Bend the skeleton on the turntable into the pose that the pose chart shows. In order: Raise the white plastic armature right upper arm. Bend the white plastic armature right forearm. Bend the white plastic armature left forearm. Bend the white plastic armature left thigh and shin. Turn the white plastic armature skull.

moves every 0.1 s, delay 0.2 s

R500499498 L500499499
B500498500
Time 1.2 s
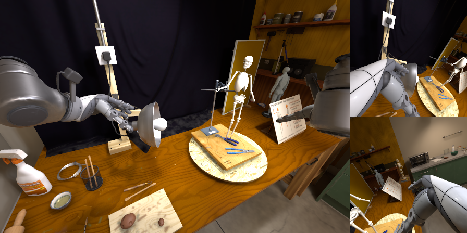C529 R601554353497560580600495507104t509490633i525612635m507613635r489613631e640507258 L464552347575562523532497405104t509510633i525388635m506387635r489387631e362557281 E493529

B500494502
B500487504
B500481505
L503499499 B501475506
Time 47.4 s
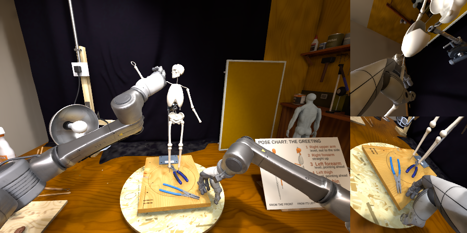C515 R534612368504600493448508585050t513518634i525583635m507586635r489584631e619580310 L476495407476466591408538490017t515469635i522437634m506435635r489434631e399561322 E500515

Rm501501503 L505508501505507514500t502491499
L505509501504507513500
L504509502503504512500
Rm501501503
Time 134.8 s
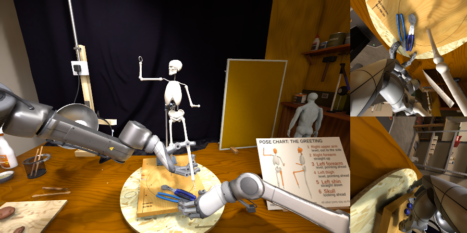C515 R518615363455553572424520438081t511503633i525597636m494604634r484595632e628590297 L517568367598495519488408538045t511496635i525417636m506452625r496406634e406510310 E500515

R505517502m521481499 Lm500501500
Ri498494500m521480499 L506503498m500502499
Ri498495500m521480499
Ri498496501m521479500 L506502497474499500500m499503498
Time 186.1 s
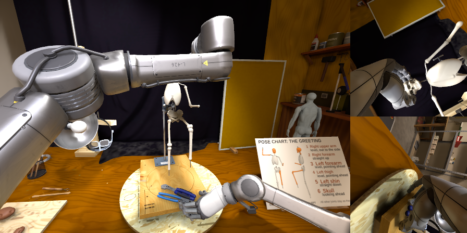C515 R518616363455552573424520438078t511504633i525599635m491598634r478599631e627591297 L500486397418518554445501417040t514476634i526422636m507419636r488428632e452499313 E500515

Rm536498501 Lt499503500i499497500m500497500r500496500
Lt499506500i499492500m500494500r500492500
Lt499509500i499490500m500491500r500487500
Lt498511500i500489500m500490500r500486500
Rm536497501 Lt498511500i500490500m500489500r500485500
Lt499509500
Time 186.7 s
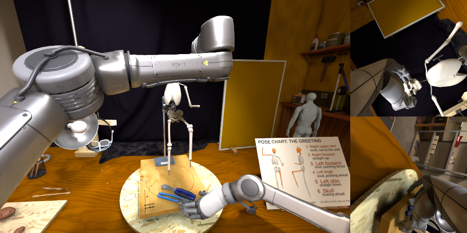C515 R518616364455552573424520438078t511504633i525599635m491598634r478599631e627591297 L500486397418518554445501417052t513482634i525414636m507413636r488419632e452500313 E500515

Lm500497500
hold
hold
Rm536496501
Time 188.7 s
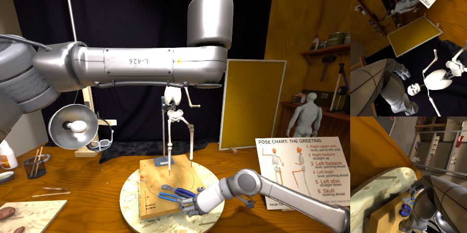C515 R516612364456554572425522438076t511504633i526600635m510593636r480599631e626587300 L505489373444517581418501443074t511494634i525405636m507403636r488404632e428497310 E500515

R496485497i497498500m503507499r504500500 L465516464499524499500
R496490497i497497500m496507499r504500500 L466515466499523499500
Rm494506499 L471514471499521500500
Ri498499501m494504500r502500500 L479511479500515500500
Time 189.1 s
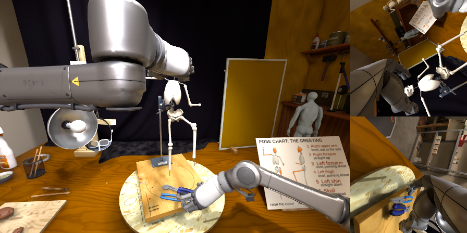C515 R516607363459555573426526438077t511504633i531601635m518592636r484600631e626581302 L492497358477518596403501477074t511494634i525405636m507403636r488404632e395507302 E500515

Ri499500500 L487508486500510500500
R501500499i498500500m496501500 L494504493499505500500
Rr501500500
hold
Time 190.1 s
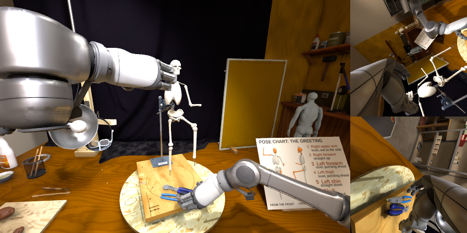C515 R516606363459555573426526438079t511504633i526599635m508599635r488600631e626581303 L484502348502518598400501502074t511494634i525405636m507403636r488404632e375516289 E500515

hold
hold
R500502500t501505500i500495500m500496500r501496500
R500504500t501507500i500492500m500493500r501492500 L500499499
R500505500i500489500m500490500r500489500
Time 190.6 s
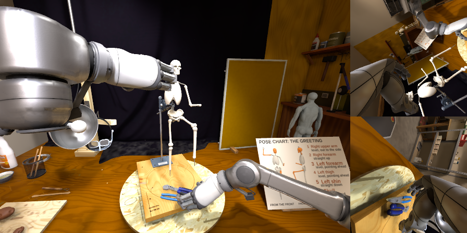C515 R516606363459555573426526438079t511504633i525599635m507599635r488600631e626581303 L484502348502518598400501502074t511494634i525405636m507403636r488404632e375516289 E500515

R500505500t501506500i500494500m500495500r500495500
R499505500t501505500i500495500m500495500r500495500
R499504500t500505500m500499500
R498503499t501515499i500491499m500495499
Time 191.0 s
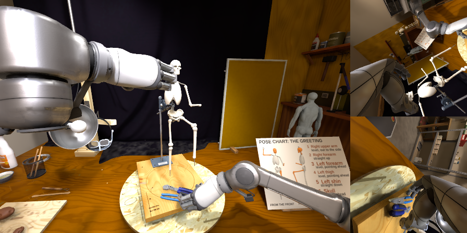C515 R516608364459555573426526438062t512511633i525589635m507590635r489590631e625582302 L484502348502518598400501502074t511494634i525405636m507403636r488404632e375516289 E500515

R496502498t502526496i500485498m500492498
R493501498t500498500i501502500m500499500
R491499497t498489501i501508501
R489498496t497484502
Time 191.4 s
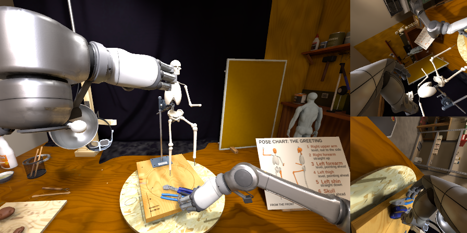C515 R515610364459555573426526438040t515526633i524580634m507585634r489588631e625583303 L484502348502518598400501502074t511494634i525405636m507403636r488404632e375516289 E500515

R488500496i501508501
R487500497i501507501
R488501498i501507501
R491501498i501507501
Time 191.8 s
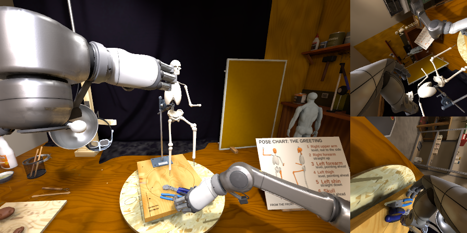C515 R510609363459555573426526438053t513515634i524583635m507587635r489588631e622583305 L484502348502518598400501502074t511494634i525405636m507403636r488404632e375516289 E500515

R493501498i502507500
hold
R498501499i503506500
hold
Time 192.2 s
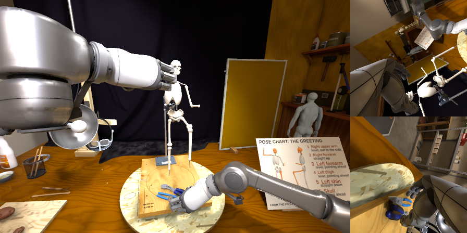C515 R506609362459555573426526438056t513515634i523586636m507587635r489588631e620582307 L484502348502518598400501502074t511494634i525405636m507403636r488404632e375516289 E500515

hold
hold
R504498497i503505500
R507495495
R511496496
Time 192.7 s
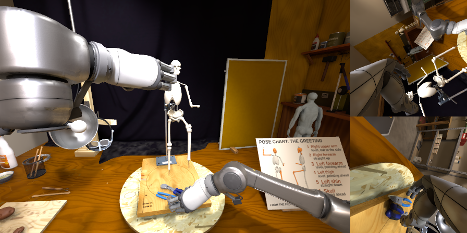C515 R505609362459555573426526438056t513515634i524587635m507587635r489588631e619582308 L484502348502518598400501502074t511494634i525405636m507403636r488404632e375516289 E500515

R513498499i500499500
R512500501i498496500
R510500504i498495500
R506500508
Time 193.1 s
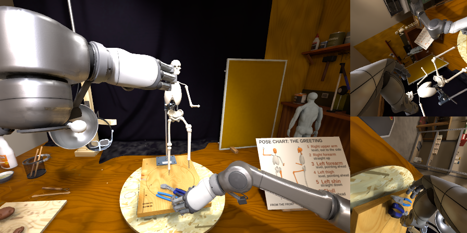C515 R510608361459555573426526438058t513515634i527591635m507587635r489588631e622582305 L484502348502518598400501502074t511494634i525405636m507403636r488404632e375516289 E500515

R502499511
R499499512
R499499513
R499499512
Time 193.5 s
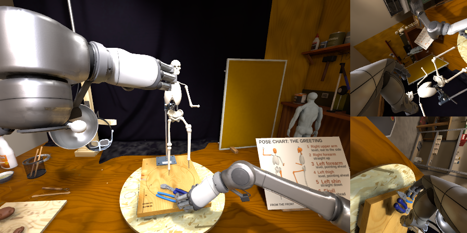C515 R512608364459555573426526438056t513515634i525587635m507587635r489588631e623582305 L484502348502518598400501502074t511494634i525405636m507403636r488404632e375516289 E500515

R499498510
R500494505499500500500
R501489501498499500500
R502489500494497501500
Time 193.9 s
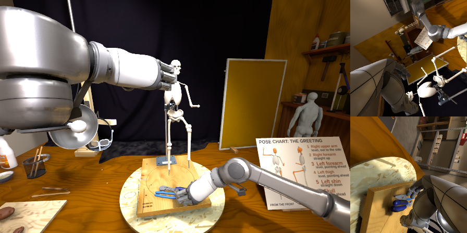C515 R512608370459555573426526438056t513515634i525587635m507587635r489588631e620583307 L484502348502518598400501502074t511494634i525405636m507403636r488404632e375516289 E500515

R502492501490495502500
R501495504487494503500
R500497507486493503500
R500499508486493503500
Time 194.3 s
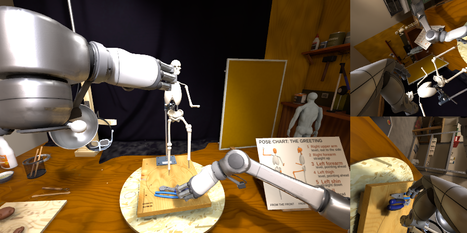C515 R513604370455561565429519433056t513515634i525587635m507587635r489588631e619582308 L484502348502518598400501502074t511494634i525405636m507403636r488404632e375516289 E500515

R500500508486493503500
R500501507486493502500
R499501507486493502500
R499500507487494502500
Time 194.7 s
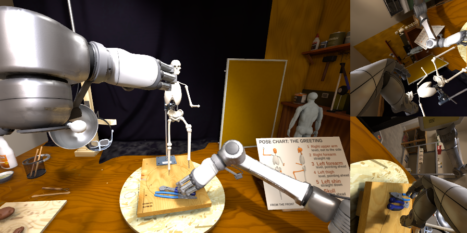C515 R512604373446571545436500423056t513515634i525587635m507587635r489588631e611584313 L484502348502518598400501502074t511494634i525405636m507403636r488404632e375516289 E500515

R500501506489495502500
R500501504492496501500
R500500502495498501500
R500500501497499500500
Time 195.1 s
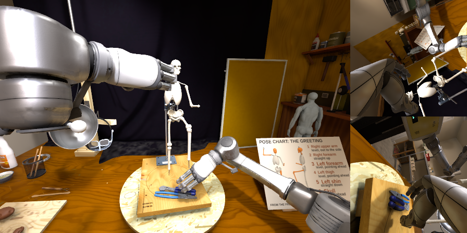C515 R512605375440576525444482419056t513515634i525587635m507587635r489588631e602584318 L484502348502518598400501502074t511494634i525405636m507403636r488404632e375516289 E500515

hold
hold
hold
R501499499500499501500
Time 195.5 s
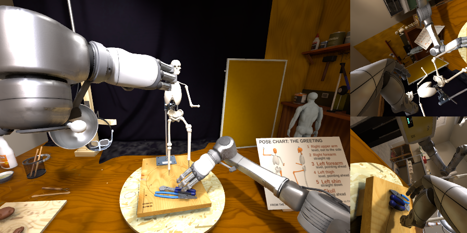C515 R512606376439577519447477418056t513515634i525587635m507587635r489588631e598584320 L484502348502518598400501502074t511494634i525405636m507403636r488404632e375516289 E500515

R502500499499497501500
R504501500497494501500
R505501501496493502500
R504503501496492502500
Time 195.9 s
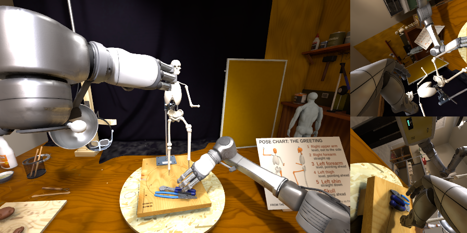C515 R512606376437576516450476417056t513515634i525587635m507587635r489588631e598584320 L484502348502518598400501502074t511494634i525405636m507403636r488404632e375516289 E500515

R503504500496491502500
R502504500496493502500
R501503500497495501500
R500505499499497500500
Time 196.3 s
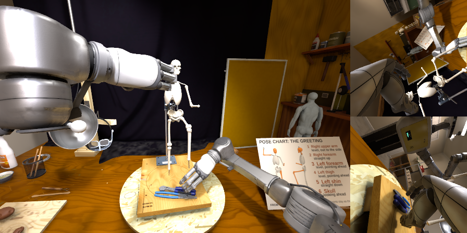C515 R514607376433575503461468413056t513515634i525587635m507587635r489588631e591584323 L484502348502518598400501502074t511494634i525405636m507403636r488404632e375516289 E500515

R500506499500499500500
hold
hold
R500500498503500498500t500502500i500498500m500499500r500498500
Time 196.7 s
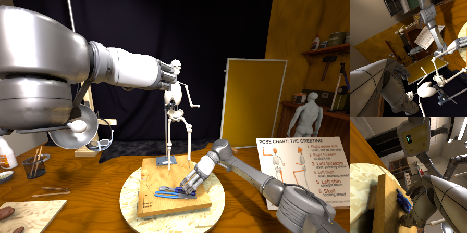C515 R514610376433574498465466413056t513515634i525587635m507587635r489588631e586584324 L484502348502518598400501502074t511494634i525405636m507403636r488404632e375516289 E500515

R500500498507500497500t501505500i500495500m500495500r500495500
R500500497509500497500t501508500i500492500m500492500r500492500
R501499497508500497500t502510500i500490500m500490500r500490500
R501498498505500498500t502510500i500490500m500489500r500489500
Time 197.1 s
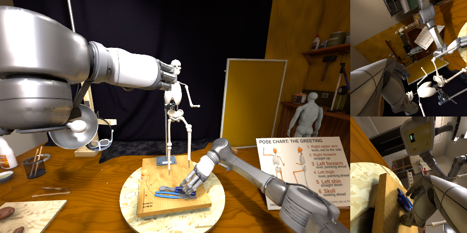C515 R514610376435576504464474411050t513518634i525583635m507584635r489584631e588584324 L484502348502518598400501502074t511494634i525405636m507403636r488404632e375516289 E500515

Ri500495500m500496500r500495500
R500499499t500502500i500501500m500496500r500496500
Rt500502500
Rt500501500i500497500m500499500
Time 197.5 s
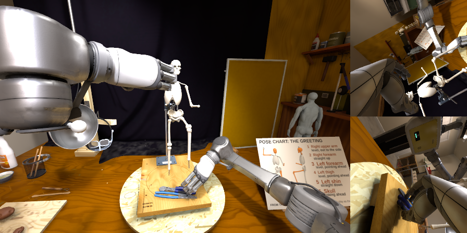C515 R514610376437577509463480409030t515528634i525574635m507574635r489574631e591583323 L484502348502518598400501502074t511494634i525405636m507403636r488404632e375516289 E500515

Rt500505499i499493499m500499500
Rt500506499i499492499m500498500
Rt500505499r500498500
Rt500503499r500494500
Rt500502500i500497500m500498500r500494500
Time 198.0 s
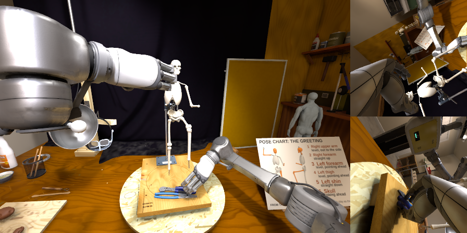C515 R514610376437577508463480409024t515531633i524571635m507572635r489572631e591583323 L484502348502518598400501502074t511494634i525405636m507403636r488404632e375516289 E500515

Rt500502500
Rt500503499i500496499
Rt500504499i500495499m500498500r500498500
R500500501500503500500t500505499
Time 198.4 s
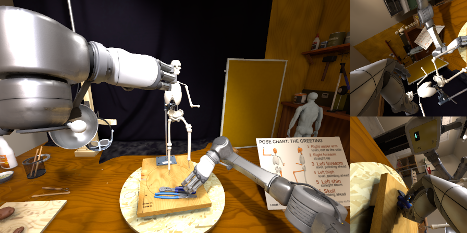C515 R514610376437577508463480409021t516532634i524570635m507569635r489566631e591583323 L484502348502518598400501502074t511494634i525405636m507403636r488404632e375516289 E500515

R500500503500506500500t500504499
R500500504500510500500t500504500i500495499r500499500
R500500506500513500500t500503500i500494499m500499500r500499500
R501500507500515500500t500503500
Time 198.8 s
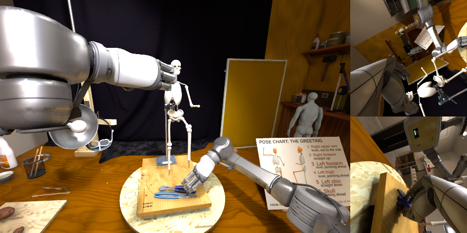C515 R514610377437577512458480412019t516534633i525570635m507568635r489564631e592583323 L484502348502518598400501502074t511494634i525405636m507403636r488404632e375516289 E500515

R500501508500516500500t500504499
R499501508501517501500t500504499
R499501508501516501500t500504499
R498501508500516500500t500504499i499495499
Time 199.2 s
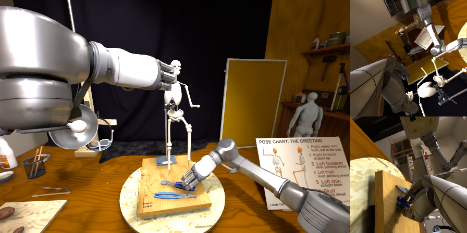C515 R514610382442577525439480423018t516534634i525569636m507567635r489564631e598585320 L484502348502518598400501502074t511494634i525405636m507403636r488404632e375516289 E500515

R497501509500516500500t500503499i499496499
R496501508500516500500t500502500m500501500
R496501508501517500500
R495500508501517501500
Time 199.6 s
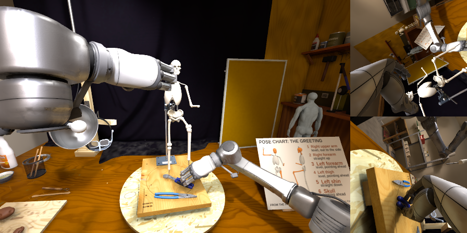C515 R513610386449577538423479440018t516534634i525569636m507567635r489564631e604586317 L484502348502518598400501502074t511494634i525405636m507403636r488404632e375516289 E500515

R495501508501516501500t500502499
R495501507500515500500i500497499
R495501506500513500500t500501499
R495501505501510500500t500503499i500497499
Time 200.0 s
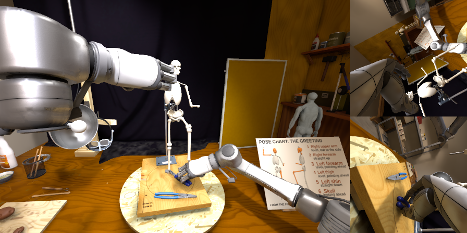C515 R512610390460577550411479460019t516533634i525569636m507568635r489564631e608586315 L484502348502518598400501502074t511494634i525405636m507403636r488404632e375516289 E500515

R497500504501507500500t500505499i499496499m500499500
R499501502500504500500t500505499
R500501500t500505499
Rt500505499r500499500
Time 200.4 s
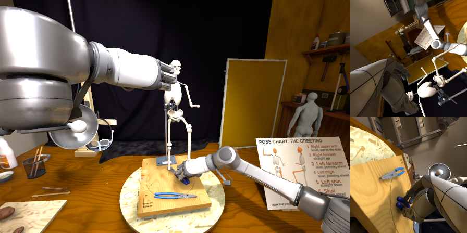C515 R510610392467577555406479472018t516533633i525568635m507567635r489564631e609584315 L484502348502518598400501502074t511494634i525405636m507403636r488404632e375516289 E500515

Rt500505499i500495499
R500499499t500505499
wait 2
Rt500504499m500499499r500499500
Rt500504499
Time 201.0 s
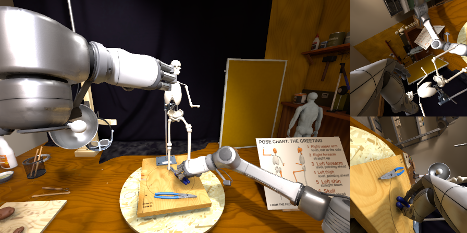C515 R510609392467577555406479473015t516535633i525567635m507566634r489562631e609584315 L484502348502518598400501502074t511494634i525405636m507403636r488404632e375516289 E500515

Rt499501500i500499500m500501500r500503501
Rt499494501i500506500m500508501r500511501
Rt498488501i500511500m500513501r500514500
Rt498487501i500512500m500512501
Rt498490500m500507500r500509499
Rt499496500
hold
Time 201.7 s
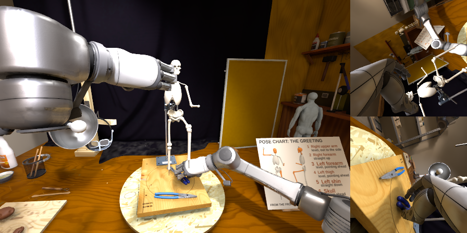C515 R510610392467577555406479473035t514526634i525577635m507577635r489575631e609584314 L484502348502518598400501502074t511494634i525405636m507403636r488404632e375516289 E500515

hold
hold
hold
R501498497502501499500
R501496495505501499500
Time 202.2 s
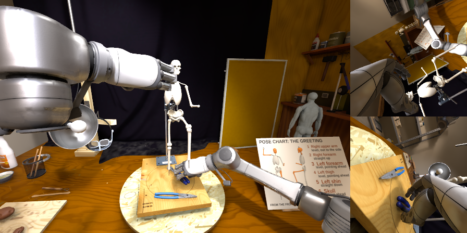C515 R510610392467577555406479473042t514521634i525580635m507580635r489580631e609584314 L484502348502518598400501502074t511494634i525405636m507403636r488404632e375516289 E500515

R501494494510502497500
R502494492513503496500
R502494490515503495500
R502496489516503495500
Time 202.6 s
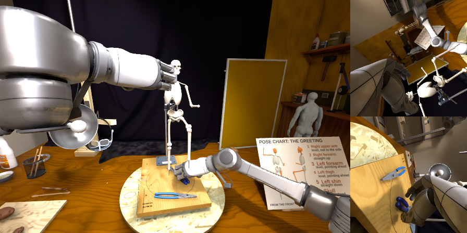C515 R511608391471571564405485473042t514521634i525580635m507580635r489580631e612582313 L484502348502518598400501502074t511494634i525405636m507403636r488404632e375516289 E500515

R501498488517503495500
R500499486516503495500
R499499482513503495500
R498498479511502496500
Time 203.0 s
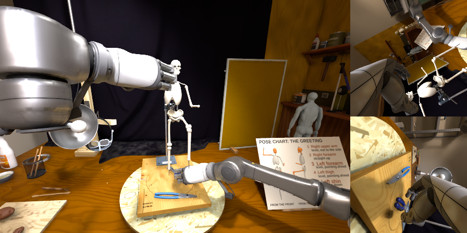C515 R512606387479555581403498476042t514521634i525580635m507580635r489580631e618575310 L484502348502518598400501502074t511494634i525405636m507403636r488404632e375516289 E500515

R492499475506501498500
R485498472
R479498471
R475498472
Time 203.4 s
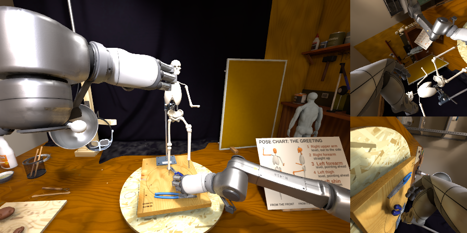C515 R510606378484545588402505479042t514521634i525580635m507580635r489580631e621574308 L484502348502518598400501502074t511494634i525405636m507403636r488404632e375516289 E500515

R474498474e483515509
R474498474e481513510
R479502480e483513508
R486509489
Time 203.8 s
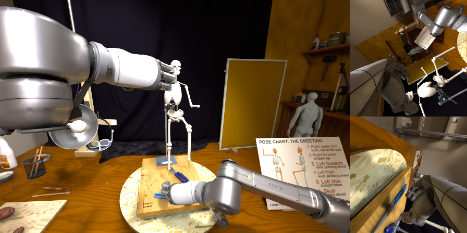C515 R499605367484545588402505479042t514521634i525580635m507580635r489580631e616582310 L484502348502518598400501502074t511494634i525405636m507403636r488404632e375516289 E500515

R493511497 L500499499
R498510501
R500506505
R501502509
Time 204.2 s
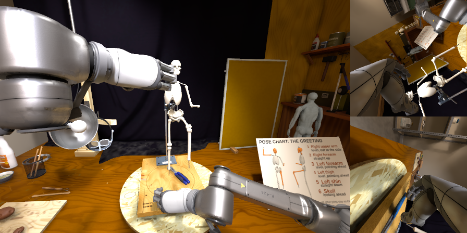C515 R494609363484545588402505479042t514521634i525580635m507580635r489580631e611587312 L484502348502518598400501502074t511494634i525405636m507403636r488404632e375516289 E500515

R502500511e501494502
R503499512e500491503
R502498513501500500500e500493503
R502499513e499494503
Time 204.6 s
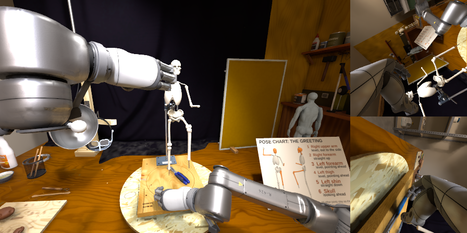C515 R495610367484545588402505479042t514521634i525580635m507580635r489580631e610587313 L484502348502518598400501502074t511494634i525405636m507403636r488404632e375516289 E500515

R502499511
R502499510
R501499506i500499500
hold
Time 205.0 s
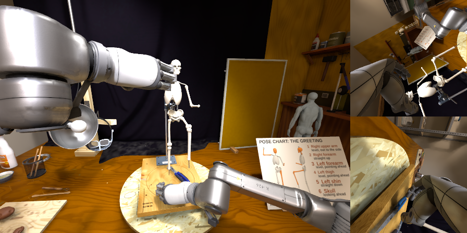C515 R495610373484545588402506479042t514521634i525580635m507580635r489580631e610584314 L484502348502518598400501502074t511494634i525405636m507403636r488404632e375516289 E500515

hold
R500499499
hold
R500497497t500497500i500503500m500503500r500503500
R501493490t499494500i500507500m500506500r500507500
R503490482499499500500t499491500i500510500m500509500r500510500
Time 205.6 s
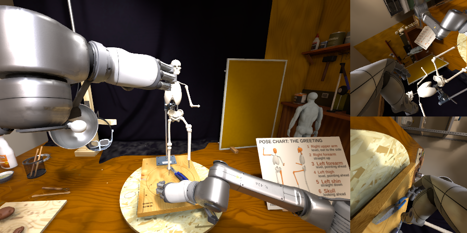C515 R495610374484545588402505479042t514521634i525579635m507580635r489580631e610584314 L484502348502518598400501502074t511494634i525405636m507403636r488404632e375516289 E500515

R506488474t498490500i500511500m500511500r500511500e509494495
R509489467t498489500i500511500m500511500r500511500e513499491
R512493460t498490499i500509500m500510500r500509500e516504487
R516497456i500506500e519504484
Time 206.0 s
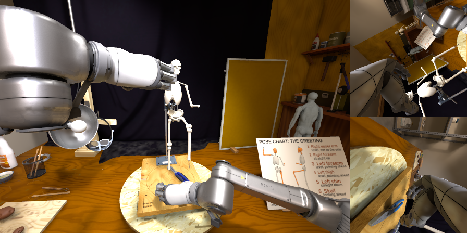C515 R497606367483546587403505478060t512513634i525589635m507589635r489590631e613583312 L484502348502518598400501502074t511494634i525405636m507403636r488404632e375516289 E500515

R520496456498500500500e522499482
R524492460494500500500t500499500e525487482
R530485467491499500500e530472479
R534480474489499500500e532462475
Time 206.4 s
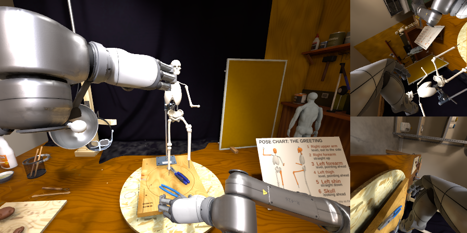C515 R504604349483546587403505478078t511504633i525598635m507599635r489599631e621584306 L484502348502518598400501502074t511494634i525405636m507403636r488404632e375516289 E500515

R534479478489499500500e532460471
R530481482490499500500
R522485488493499500500
R513490493495499500500
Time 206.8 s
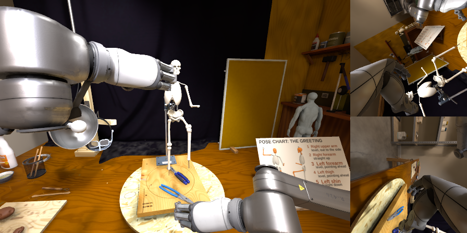C515 R517598337481558579403502476079t511503634i525598635m507599635r489599631e635570295 L484502348502518598400501502074t511494634i525405636m507403636r488404632e375516289 E500515

R506495497
hold
hold
hold
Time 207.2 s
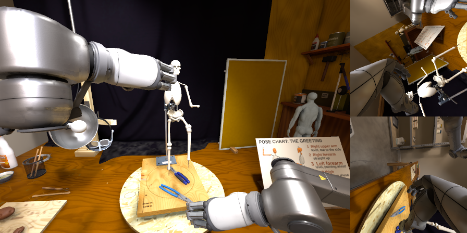C515 R524593333480564574403500475079t511503634i525598635m507599635r489599631e641562288 L484502348502518598400501502074t511494634i525405636m507403636r488404632e375516289 E500515

hold
hold
hold
hold
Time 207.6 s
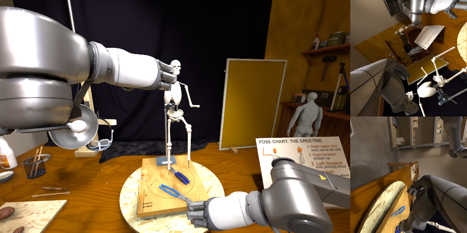C515 R524593333480564574403500475079t511503634i525598635m507599635r489599631e641562288 L484502348502518598400501502074t511494634i525405636m507403636r488404632e375516289 E500515

hold
hold
hold
